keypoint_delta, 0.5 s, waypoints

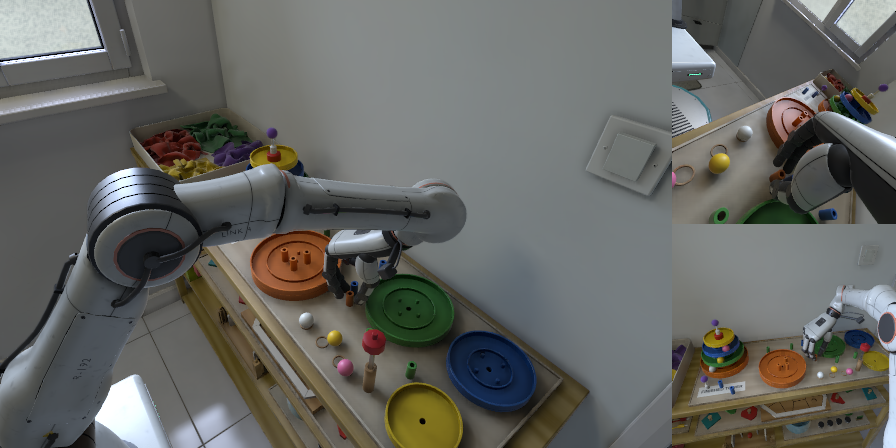R 43 615 567, 1 100 0, -81 0 58, 20, tips 21 46 177, 33 87 178, 9 87 178, -14 57 94, -30 55 85. Base. Camera 663, 1 61 79, 100 -2 0

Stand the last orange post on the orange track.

R501505500503500498496500503t500500500i500500500r500500499l500500500 B500500500
